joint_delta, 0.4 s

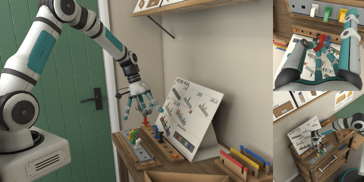R joints -6 30 98 -23 51 8, 627 -18 163, 6 -30 -95, 98 21 0, 12, tips 0 -15 147, 100 -32 140, 8 11 147, -8 11 146, -96 -31 143. Torso joints 774. Base. Camera -217 -756 548, 71 66 -24, 67 -74 -7

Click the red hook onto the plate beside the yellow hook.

R420491543492415344489t500509495i501500500m495492495r503494497l495498497
